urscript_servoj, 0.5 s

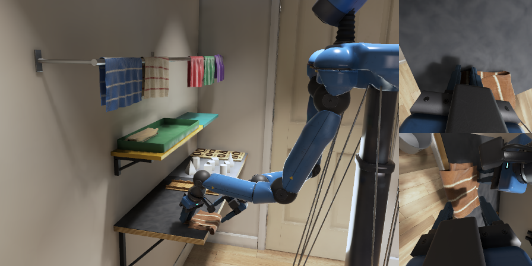R joints -51 0 94 -40 -66 -31, 472 61 809, 74 -1 -67, 67 -2 74, 65. L joints -9 15 80 10 -71 -23, 607 90 780, 37 -23 -90, -52 -86 1, 24. Torso joints 667. Base. Camera 213 1439 1468, 24 -95 -22, -97 -25 2
servoj([-0.8915, 0.0072, 1.6480, -0.6951, -1.1589, -0.5356]) # right
rq_move(80) # right
servoj([-0.1639, 0.2654, 1.3917, 0.1803, -1.2388, -0.4007]) # left
rq_move(191) # left
set_torso([0.667])
set_base([0.000, 0.000, 0.0000])

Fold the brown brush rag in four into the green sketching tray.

servoj([-0.1654, 0.2690, 1.3793, 0.1799, -1.2303, -0.4010]) # left
rq_move(201) # left
